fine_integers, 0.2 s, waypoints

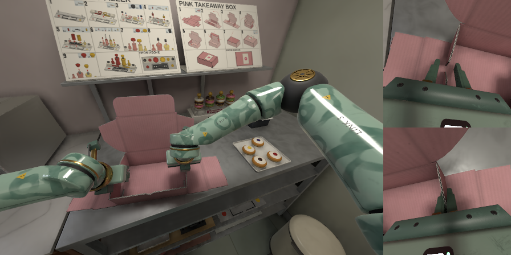R 526 -99 27, 43 -6 -90, -14 -99 0, 3. L 531 129 41, 55 -9 -83, -15 -99 1, 36. Base. Head -18 35. Camera 196 -28 443, 78 -25 -57, -31 -95 0
52623,-9892,2668,30307,-2114,6875,260,53119,12869,4145,29518,-2237,8926,3568,0,0,0,-3154,6117

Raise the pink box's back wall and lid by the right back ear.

52685,-9900,2423,30324,-2134,6844,409,53079,12588,4088,29519,-2236,8917,3268,3,-2,-3,-3149,6118
